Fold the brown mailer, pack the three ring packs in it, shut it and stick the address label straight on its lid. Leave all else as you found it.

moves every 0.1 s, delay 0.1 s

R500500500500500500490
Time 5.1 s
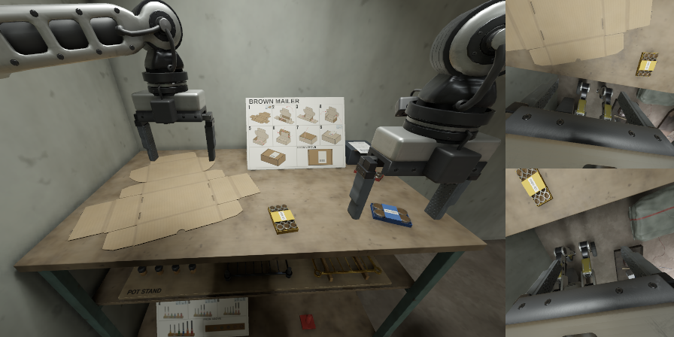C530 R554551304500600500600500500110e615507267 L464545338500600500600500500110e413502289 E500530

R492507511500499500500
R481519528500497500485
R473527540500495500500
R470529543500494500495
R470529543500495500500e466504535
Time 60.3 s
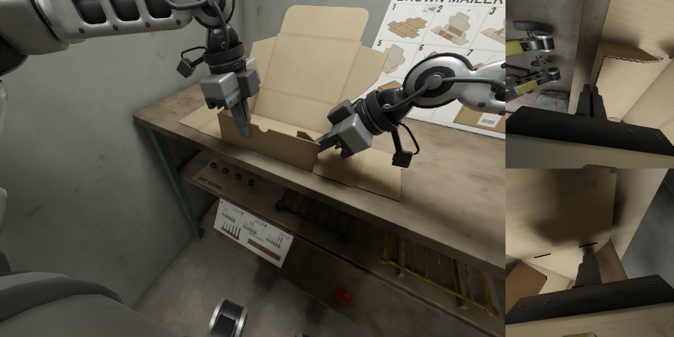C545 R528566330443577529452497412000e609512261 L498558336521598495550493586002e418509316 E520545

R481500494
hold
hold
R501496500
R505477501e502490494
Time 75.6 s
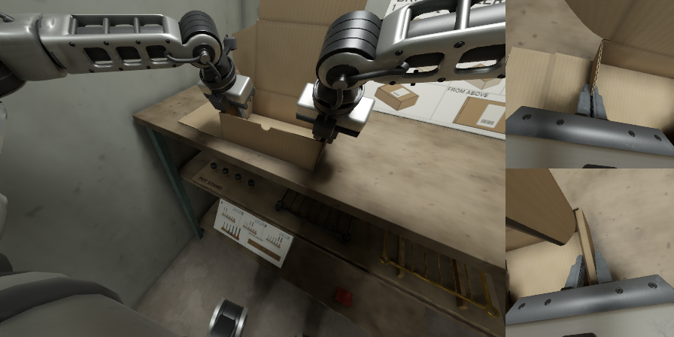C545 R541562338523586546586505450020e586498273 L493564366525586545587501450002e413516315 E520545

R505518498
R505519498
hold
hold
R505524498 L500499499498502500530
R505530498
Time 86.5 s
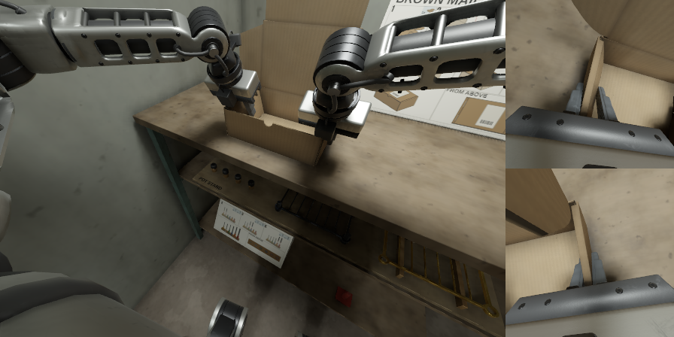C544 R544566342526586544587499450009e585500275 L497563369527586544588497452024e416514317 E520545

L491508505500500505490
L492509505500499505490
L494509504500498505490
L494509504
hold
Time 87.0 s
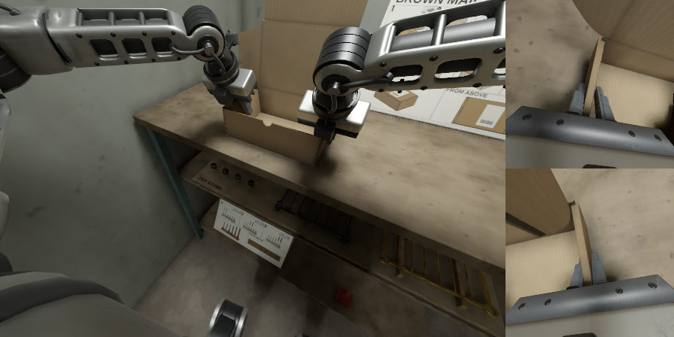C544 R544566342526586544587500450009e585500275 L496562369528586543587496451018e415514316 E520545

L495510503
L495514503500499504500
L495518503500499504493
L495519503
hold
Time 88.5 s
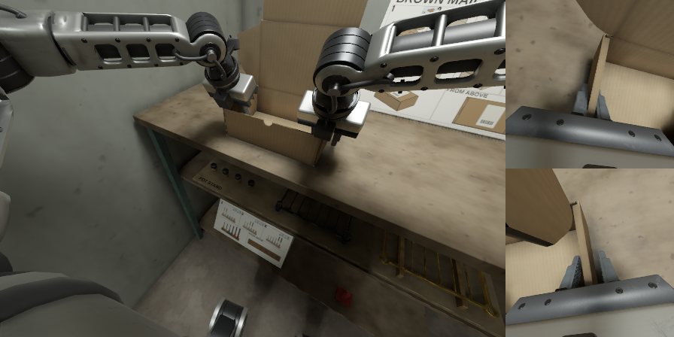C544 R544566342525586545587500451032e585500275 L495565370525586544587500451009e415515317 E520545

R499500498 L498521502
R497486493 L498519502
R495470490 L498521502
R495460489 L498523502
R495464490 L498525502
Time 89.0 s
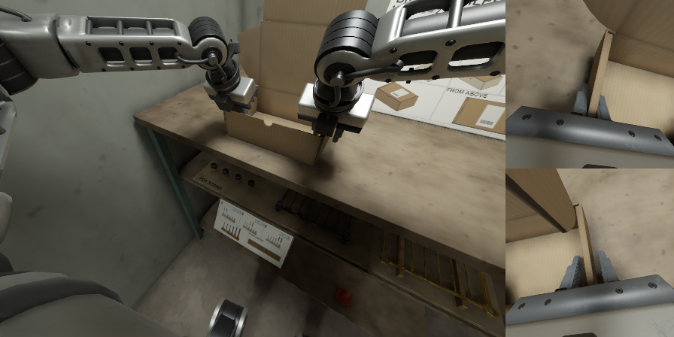C544 R542559339526585545588499452032e585497273 L495566370524587543587500451010e416515317 E520545

R497479494 L498525503501499500500
hold
hold
hold
hold
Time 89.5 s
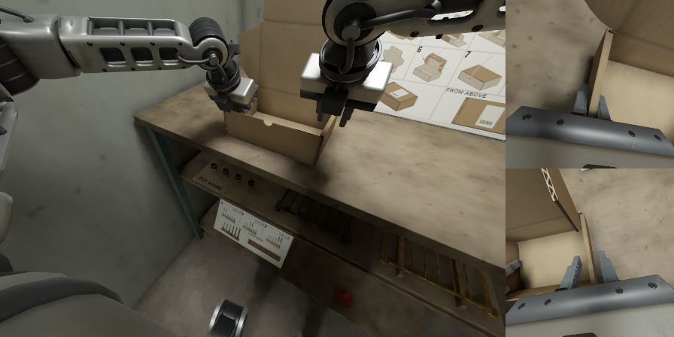C544 R541549336526585546588499452032e585492270 L495567370524587543587500451010e416516318 E520545

L499524503
R500502504
R500503505
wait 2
R501501502
R501499501 L499523503501499500514
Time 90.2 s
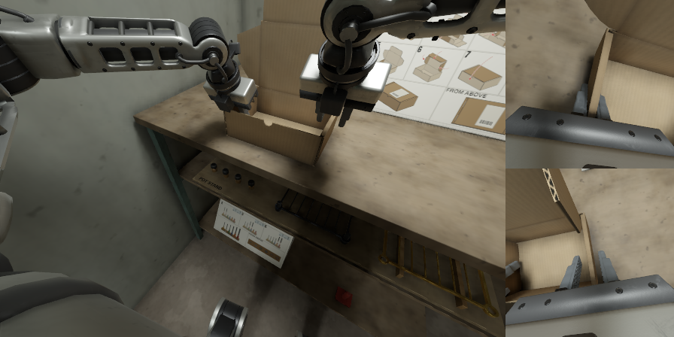C544 R541549336526585546588499452032e585492271 L495567370524587543587500451010e416516318 E520545

R503488496 L499519503
R506477489 L499513503502499499513
R512481475 L499508504503499499500
R516492464 L499501503
R513500472 L498483501
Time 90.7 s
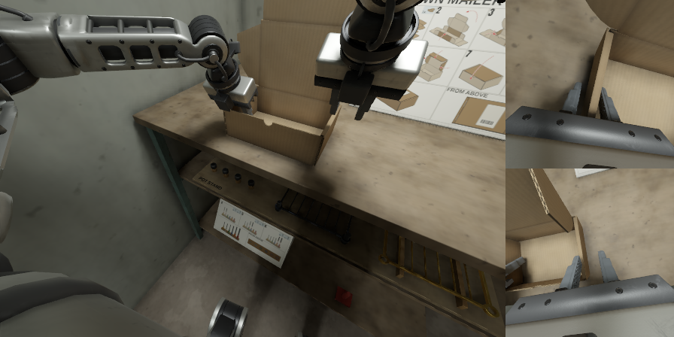C545 R545542328526585546588499452032e589489265 L495566369524588542587500451031e416515317 E520545

R505501489 L496461497503500499504
L494446491502500499500e493478490
L494445484
L494452472
L494461460
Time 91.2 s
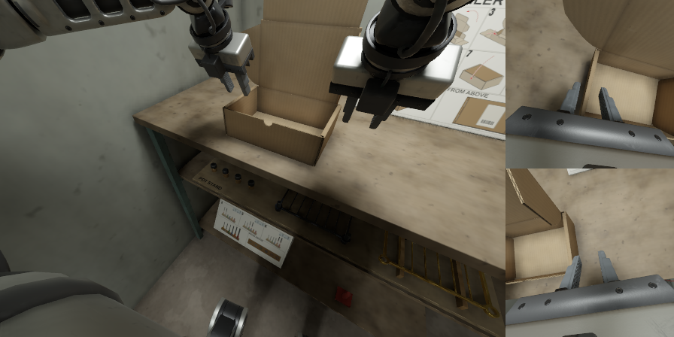C545 R547542322526585545588499452032e594488260 L492544364524587544588500452035e413508313 E520545

L493465454
L493467455
L495479471
L499493489
hold
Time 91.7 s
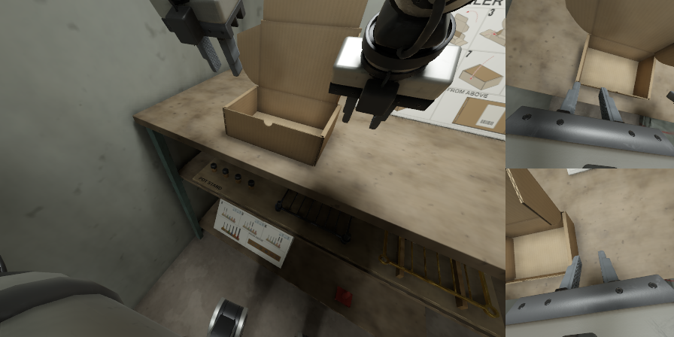C545 R547542322526585545588499452032e594488260 L489528344524586544588500452035e408502307 E520545

L500501500
hold
hold
R500500499
R500499498 L500500500
R500499498
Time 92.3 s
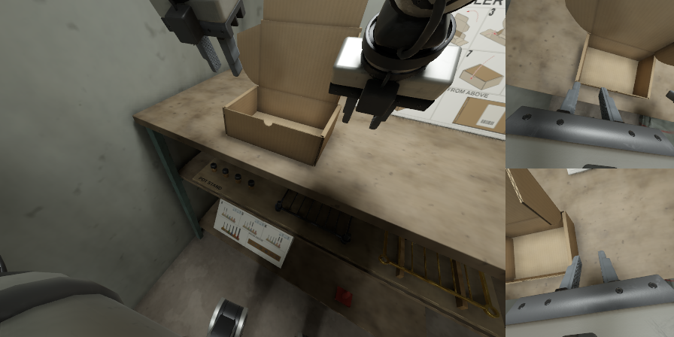C545 R547542322526585545588499452032e594488260 L489529344524587544588500452035e408502307 E520545

hold
hold
R500500500
R500497500e499495498 L500497499e500494498
R500492500e499489498 L500492499e500488498
R500485500e500483499 L500485500e500483499
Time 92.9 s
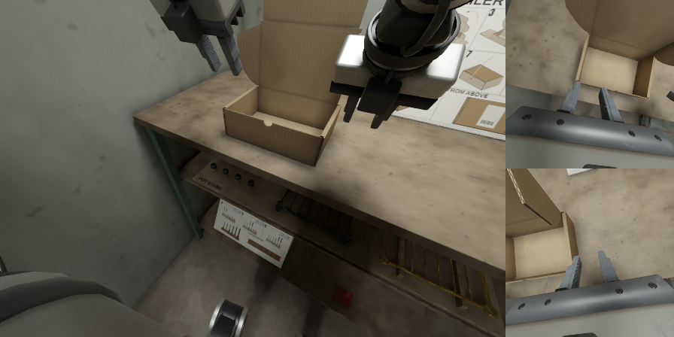C545 R547541322526585545588499452032e594487259 L489528344524587544588500452035e408501306 E520545

R500479500e500479499 L500479501e501479500
R500474500e500477499 L500474500e502477500
R500474500e500478499 L500474500e501477500
R500478500e500479500 L500478500e501479500
R500481500e500480500 L500481500e500480500
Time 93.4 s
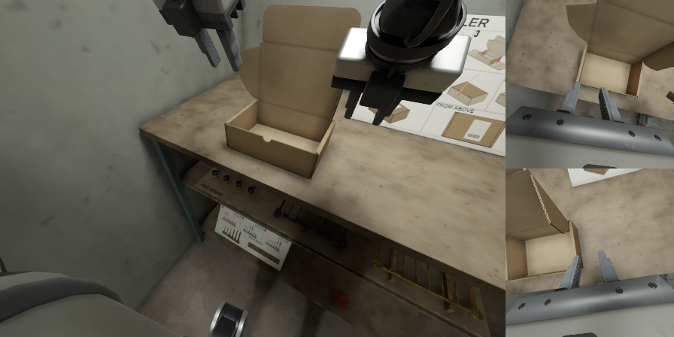C545 R547540322526585545588499452032e594486259 L489526344524587544588500452035e408500306 E520545

R500481500e500480500 L500481500e500480500
R500480500e500480500 L500480500e500480500
R500479500e500480500 L500479500e501480500
R500480500e500480500 L500481500e500480501
R500480500e500479500 L500481500e500480500
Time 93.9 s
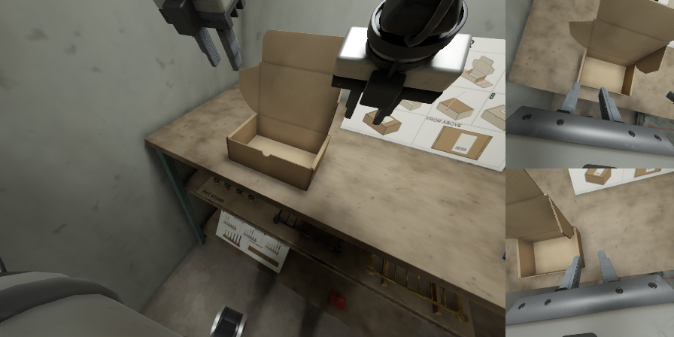C545 R547539322526585545588499452032e594487259 L489526344524587544588500452035e408501306 E520545

R500481500e500480500 L500480500e500480500
R500482500e500481500 L500481500e500481500
R500486500e501482501 L500486500e499482500
R500493500e501489502 L500493500e499489500
Re501496501
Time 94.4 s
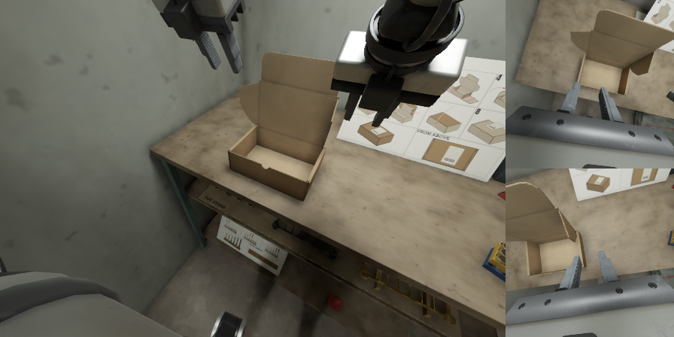C545 R547541322526585546588499452032e594487259 L489528344524587544588500452035e408501306 E520545

hold
hold
hold
B506500495
L500500500 B520500485
B535499474
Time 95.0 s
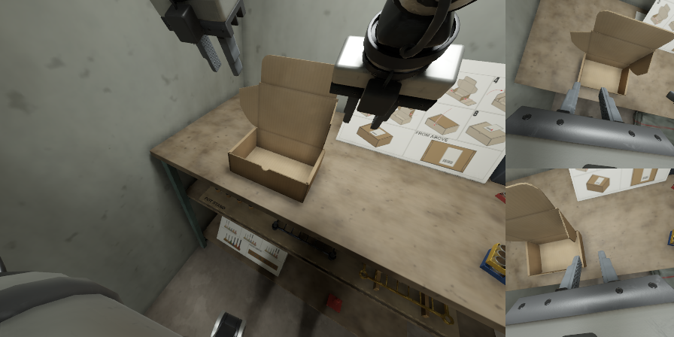C544 R547541322526585546588499452032e594487260 L489528344524587544588500452035e408501307 E520545

B543499468
L502501502 B540499470
B528499480
B511500492
L498498497
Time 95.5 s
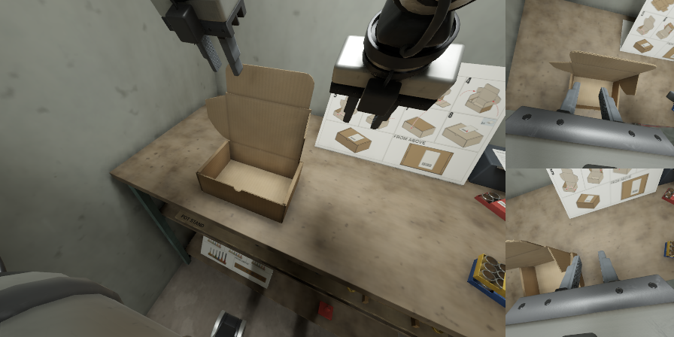C545 R547542322526585545588499452032e594487259 L489529344524587543588500452035e408501306 E520545

hold
hold
hold
hold
hold
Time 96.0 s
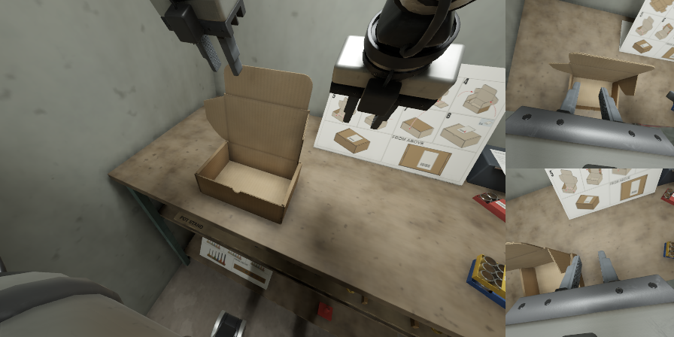C545 R547542322526585545588499452032e594487259 L489528344524587544588500452035e408501306 E520545

E496500
E479500
E450500
E416500
E386500
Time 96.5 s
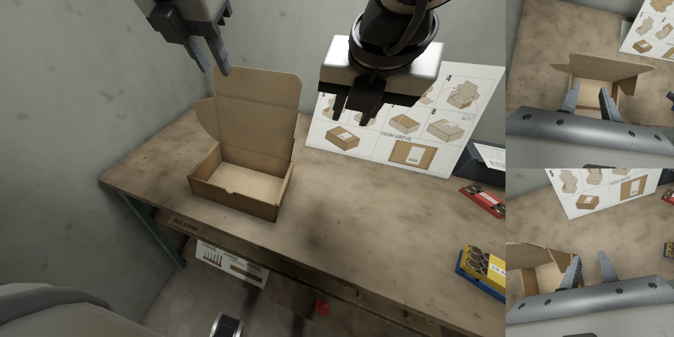C545 R540542325522585547591499459032e591487266 L481528343521587545591500459035e403501299 E515545

E366500
E359499
E365499
E385500
E416500
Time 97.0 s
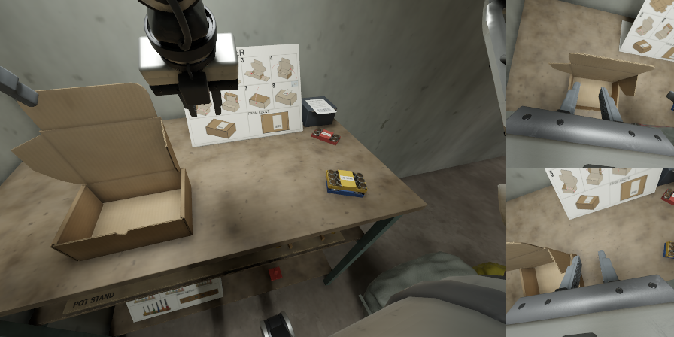C544 R472542329488585551597499524032e549487315 L415528305488587548597500524035e381501223 E477545

E452500
hold
hold
hold
hold
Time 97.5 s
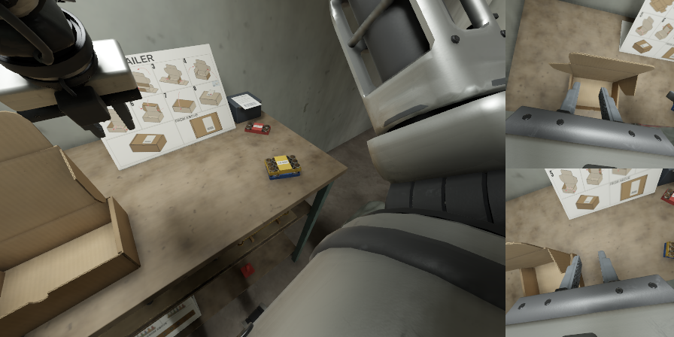C544 R445542316474585545586499551032e523487326 L397528278474587543586500551035e389501189 E460545

hold
hold
R513509520494512506509
R527518541487525512519
R533523550484530514500
R532523548485530514509
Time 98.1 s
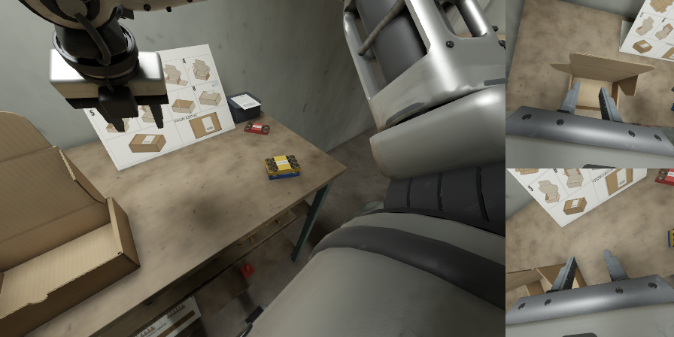C544 R452546327474588541594515529051e531491331 L397528277474587543586500552035e389501188 E460545

R531522547485531512500e544525513
R532522548485531511509e541524508
R532521549485531511500e538524505
R532522548485531510505e534525503
R532521548486532509500e527522501
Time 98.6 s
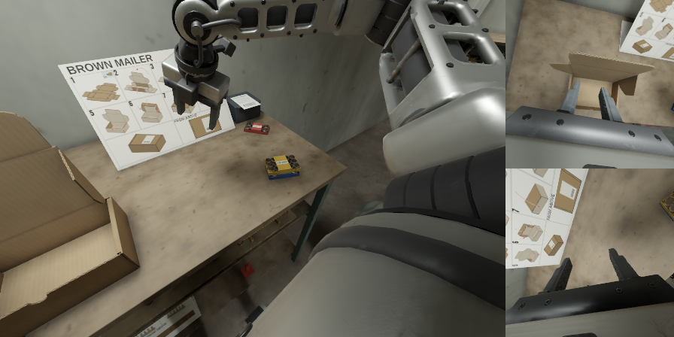C544 R469559353474592530588535467074e554505337 L397528277474587543586500552035e389501188 E460545

R531522548486532508500e522517499
R531522548486532508500
R532521548486532507500
R532521548485533506500
R531521548486533505500
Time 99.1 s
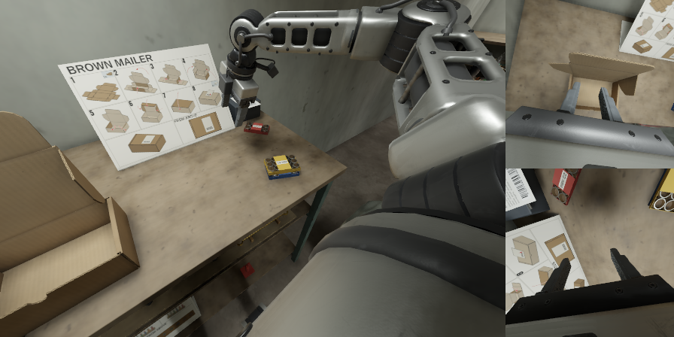C544 R487570379475595519546529416074e565515337 L397528277474587543586500552035e389501188 E460545

R531522547486532505500
R530521546487532504500
R527518542488529503500
R523516537490525502500
R520514531492521501500
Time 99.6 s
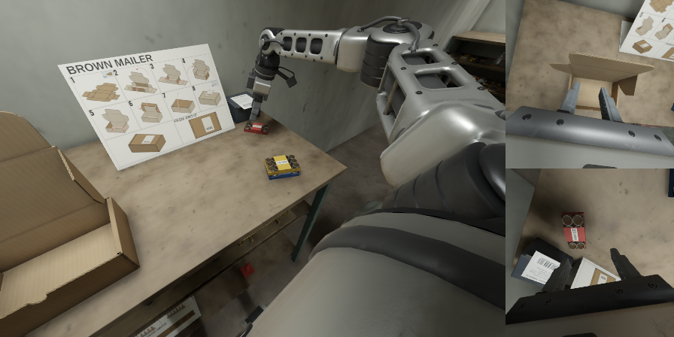C544 R503581403476597508489506401074e560522340 L397528277474587543586500552035e389501188 E460545

R511508518496512500500
R504502506
hold
hold
R500500501500500500500
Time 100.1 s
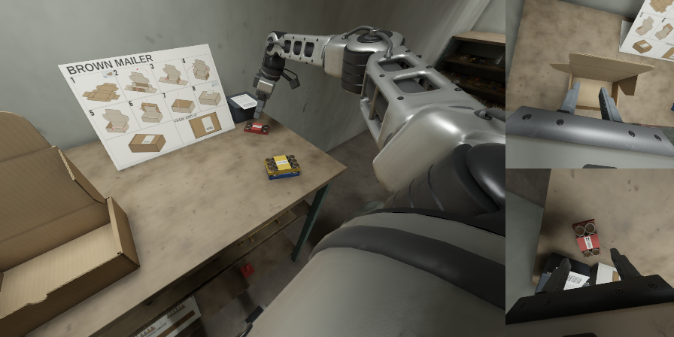C544 R507584410477597506475500403074e552525342 L397528277474587543586500552035e389501188 E460545

hold
R497508500
R495522500
R494529500
R497528500
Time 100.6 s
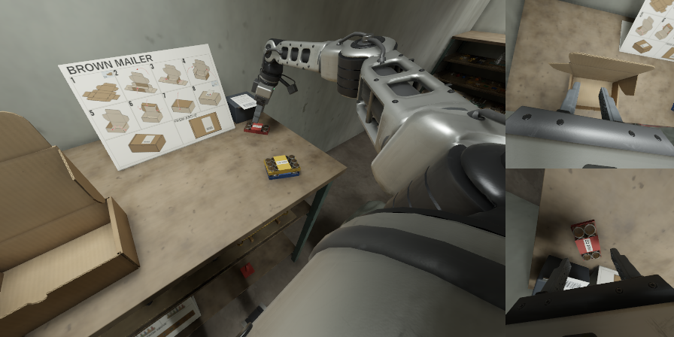C544 R505590410477597506475500403074e551527342 L397528277474587543586500552035e389501188 E460545

R499524500
R500523500
R500517500
R500508500
hold
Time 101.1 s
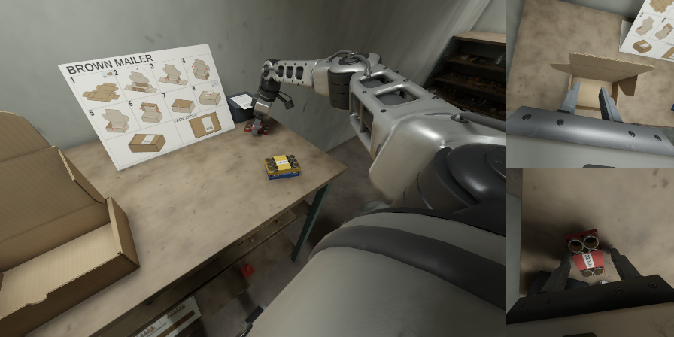C544 R505601410477597506475500403074e548533342 L397528277474587543586500552035e389501188 E460545

R500500500500499500471
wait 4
R500499500500500500497
hold
hold
hold
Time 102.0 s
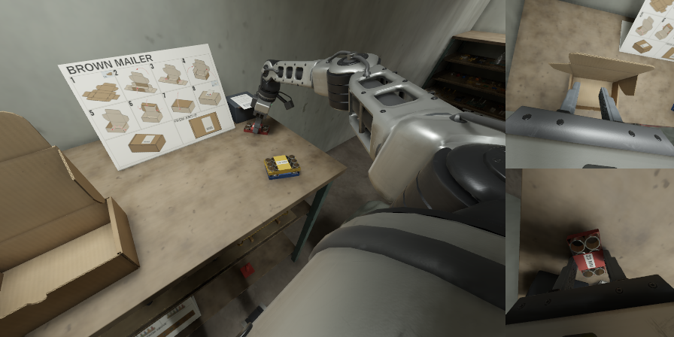C544 R505601410476597506475500403047e548534343 L397528277474587543586500552035e389501188 E460545

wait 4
R500477500e504485500 Le500500501
R500454499
R501445496500499500500
R504453490500497500500
R510471476500491500500
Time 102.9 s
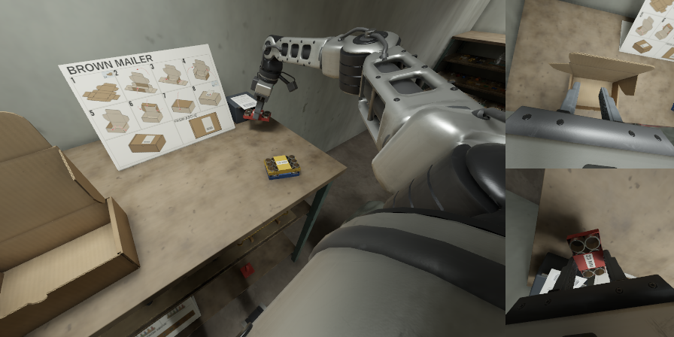C544 R505584409476597506477500403047e551525342 L397528277474587543586500552035e389501188 E460545

R516489460500485499500
R519498452500482499500
R519499450499481500500
R519498449499480501500
R518498451499481501500
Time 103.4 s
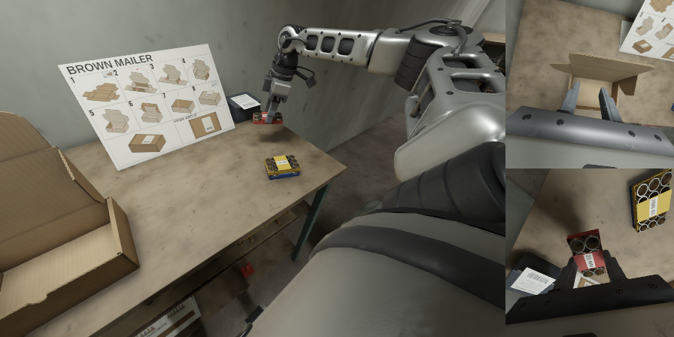C544 R514578386476597499505500400047e574522335 L397528277474587543586500552035e389501188 E460545

R512499468500487500500
R504500488500495500500
hold
hold
R500500500499500500500
